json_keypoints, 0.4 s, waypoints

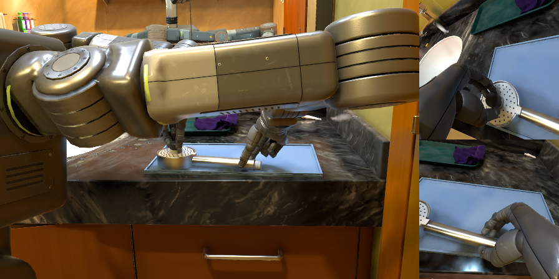R 491 -280 29, -2 50 -87, 100 4 0, 19, tips 16 27 124, 24 60 125, 7 62 125, -10 43 56, -22 42 51. L 470 -112 62, 0 0 -100, -61 -79 0, 23, tips 16 -27 125, 24 -66 126, 6 -65 126, -10 -41 66, -21 -40 59. Base. Camera -316 -556 322, 88 40 -27, 40 -92 -4
{"right": {"points": [493.1, -339.3, 133.6, 471.3, -280.5, 29.5, 510.0, -278.9, 29.5], "thumb": [15.7, 27.2, 124.4], "index": [23.6, 59.5, 125.0], "middle": [6.8, 62.3, 125.3], "ring": [-10.1, 42.7, 56.0], "little": [-21.9, 41.7, 51.0]}, "left": {"points": [469.4, -112.1, 182.3, 456.5, -129.0, 62.3, 483.1, -94.8, 62.4], "thumb": [15.5, -27.2, 124.7], "index": [23.7, -66.3, 126.0], "middle": [6.5, -64.8, 126.4], "ring": [-9.8, -40.5, 65.7], "little": [-21.0, -39.6, 59.2]}, "base": [0.0, 0.0, 0.000]}

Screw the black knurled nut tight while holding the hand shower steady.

{"right": {"points": [493.7, -339.4, 133.1, 479.3, -280.1, 29.0, 503.5, -279.2, 29.0], "thumb": [17.9, 43.2, 120.3], "index": [23.1, 56.6, 124.1], "middle": [5.8, 51.2, 120.5], "ring": [-10.2, 43.0, 55.9], "little": [-21.5, 41.7, 50.9]}, "left": {"points": [470.3, -112.4, 182.0, 458.5, -116.1, 62.0, 481.6, -108.4, 62.0], "thumb": [17.9, -54.2, 115.1], "index": [21.5, -50.3, 120.6], "middle": [5.2, -51.6, 120.1], "ring": [-9.8, -40.5, 61.4], "little": [-21.0, -39.6, 56.2]}, "base": [0.1, 0.1, 0.000]}
